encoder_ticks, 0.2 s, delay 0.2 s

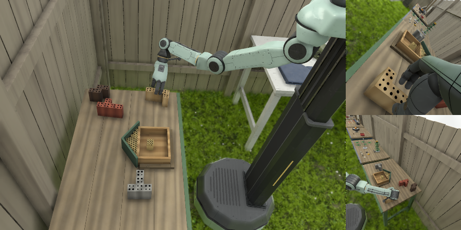R joints 33 46 41 35 -101 -122, 645 -239 99, 14 0 -99, 2 100 0, 47, tips 20 23 149, 31 89 150, 8 89 150, -13 48 79. Torso joints 722. Base. Camera 583 955 1174, -3 -68 -73, -99 -7 10
2426,2574,2513,2449,901,657,47,20,23,149,31,89,150,8,89,150,-13,48,79,722,0,0,2048

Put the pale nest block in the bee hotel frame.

2426,2588,2443,2444,949,623,34,20,29,149,31,81,150,8,80,150,-13,48,79,722,0,0,2048
